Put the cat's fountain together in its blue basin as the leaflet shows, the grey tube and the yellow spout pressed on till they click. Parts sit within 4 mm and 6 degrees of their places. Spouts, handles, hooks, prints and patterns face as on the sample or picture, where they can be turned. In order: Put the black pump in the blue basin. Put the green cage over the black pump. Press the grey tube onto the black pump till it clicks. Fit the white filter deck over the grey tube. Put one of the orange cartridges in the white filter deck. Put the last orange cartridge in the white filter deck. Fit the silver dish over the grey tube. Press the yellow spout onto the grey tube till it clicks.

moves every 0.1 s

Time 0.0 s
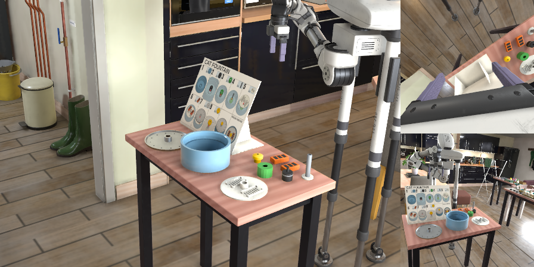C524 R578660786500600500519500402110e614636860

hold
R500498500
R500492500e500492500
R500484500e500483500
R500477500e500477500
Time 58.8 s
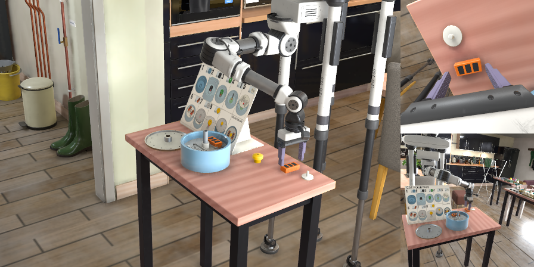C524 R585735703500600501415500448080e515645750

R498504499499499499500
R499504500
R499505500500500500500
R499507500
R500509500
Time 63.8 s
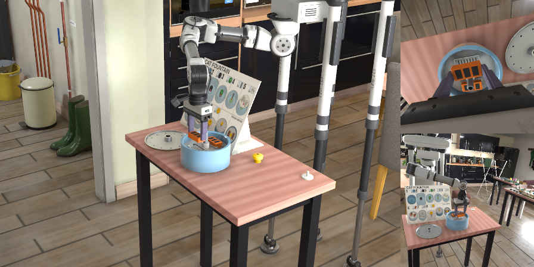C524 R500715711500600500441500581063e496637799

R501516500
R501505500500501501500
hold
R500499500500500500500
hold
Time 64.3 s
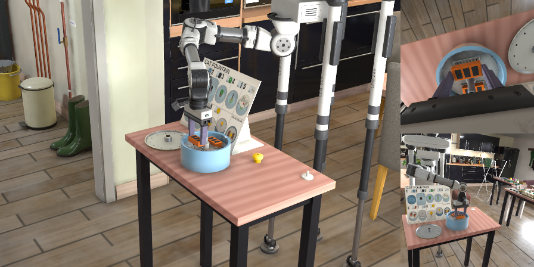C524 R500718711500600499443500582063e496639799

hold
R500502500501500500500
R500505501501500499500
R500506501501500499500
R499506501
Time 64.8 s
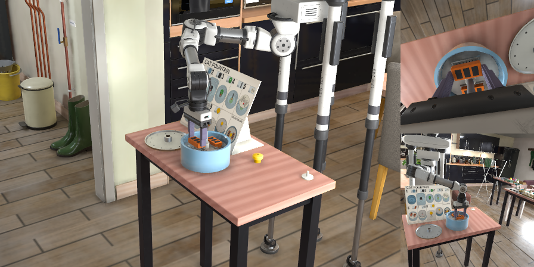C524 R500719711501600500443500582063e495640799

R500510500
R500514500
R500512500
R500506500
R500502500
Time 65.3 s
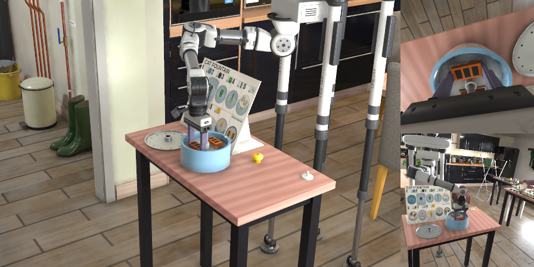C524 R500724711500600501443500582063e495642798

hold
hold
hold
R499500500500500500517
hold
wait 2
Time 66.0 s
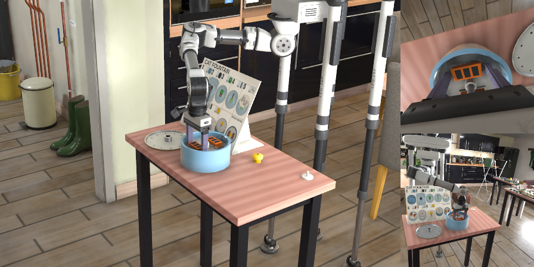C524 R500724711500600501443500582080e495642798

hold
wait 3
R500488500
R499476502500500500466
R494469511
R488472521
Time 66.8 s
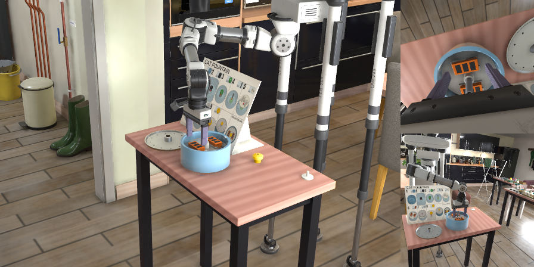C524 R499716713500600501443500582080e496638801

R481486532
R476501539
R474510543
R474511544
R474512545
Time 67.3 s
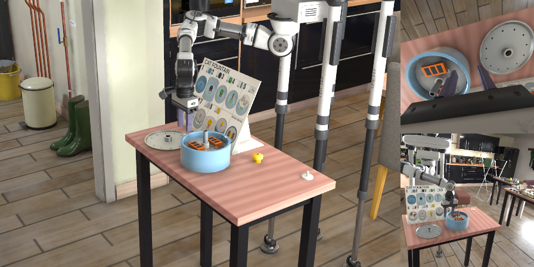C524 R487715733500600500443500582046e497636821

R473512544
R473512544
R474513543
R477520539
R481528532
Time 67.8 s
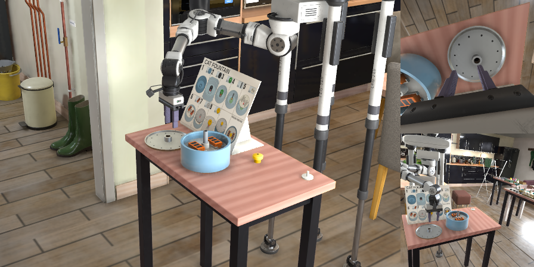C524 R474723756501600500443500582046e501639839

R488530520
R494525509
R498515502
hold
hold
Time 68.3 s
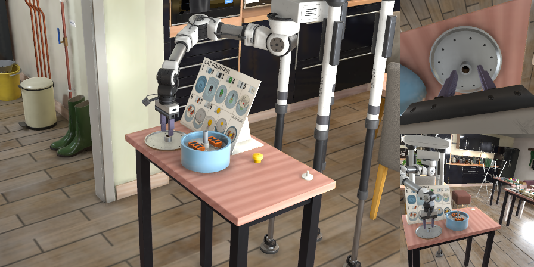C524 R471733762501600500443500582046e501644841

hold
hold
R502502499
R503504499e500506501
R502505499
R501504500
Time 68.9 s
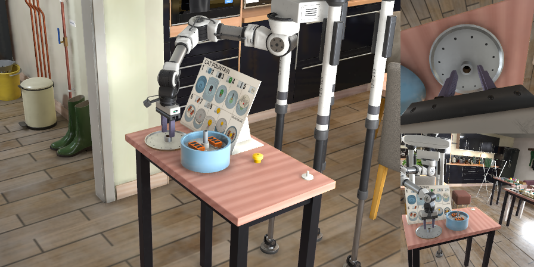C524 R472735761501600500443500582046e501646841

R501504500
R501505500
R500511499
R500516500
R500513500
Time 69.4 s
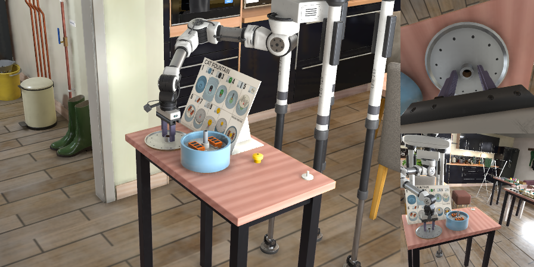C524 R472740761501600500443500582046e501649840

R500506500
R500502500
hold
hold
R500500500500500499460
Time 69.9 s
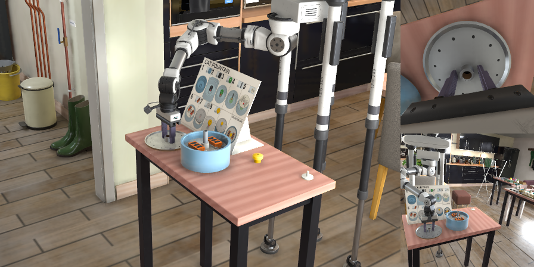C524 R472741761501600500443500582046e501650840

R500499500500500499460
R500499500500500500460
hold
R500500500500500500462
hold
hold
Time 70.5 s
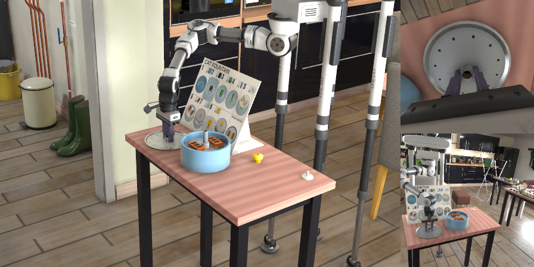C524 R472741761501600500443500582029e501650840

hold
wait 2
R500488500
R500474500500501500500
R501463499
R503459497500501500500
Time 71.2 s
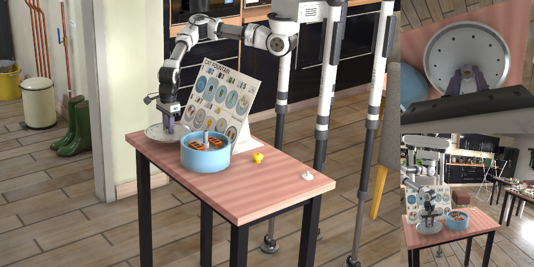C524 R472729761501600500444500583029e501644841

R507458492500502500500
R513460485500502500500
R520465477500502500500
R526471470500502499500
R529477464500503499500
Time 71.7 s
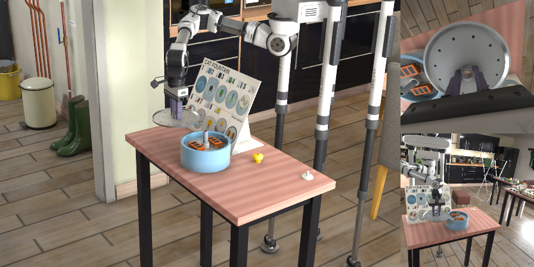C524 R481710750501600500447500585029e501633837

R531481462
R533483462500502500500
R533483462499502500500
R533483462499503500500
R532484462500503500500
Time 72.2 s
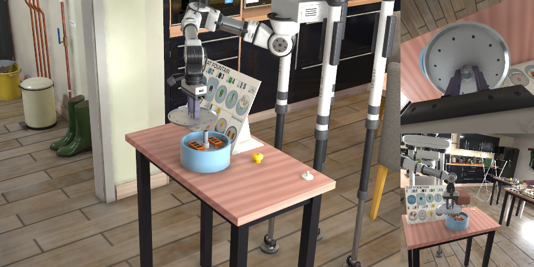C524 R498701729501600500451500587029e498628820

R531491462500502500500
R529502466500502499500
R519514478
R508520490500501500500
R501514498
